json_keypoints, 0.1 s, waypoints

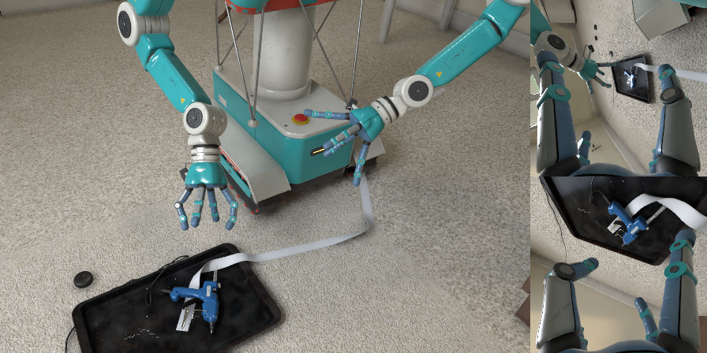R 351 -398 188, 60 -31 -74, 56 82 10, 75, tips 0 -44 123, 90 0 114, 0 44 123, -94 0 110. L 360 -110 283, -17 -84 -52, -54 51 -66, 126, tips 0 73 124, 93 0 112, 0 -73 123, -93 0 112. Camera 907 -612 803, -65 41 -64, 51 86 3
{"right": {"points": [279.1, -360.7, 276.7, 324.3, -436.7, 182.7, 376.9, -358.7, 192.6], "thumb": [0.0, -44.1, 123.1], "index": [90.3, 0.0, 113.6], "middle": [0.0, 43.9, 123.1], "ring": [-94.2, 0.0, 110.3]}, "left": {"points": [380.4, -9.3, 344.8, 320.8, -72.6, 234.4, 400.0, -147.8, 331.5], "thumb": [0.0, 72.9, 123.5], "index": [92.8, 0.0, 111.5], "middle": [0.0, -73.0, 122.9], "ring": [-92.7, 0.0, 111.6]}}

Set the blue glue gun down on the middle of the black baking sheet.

{"done": true}
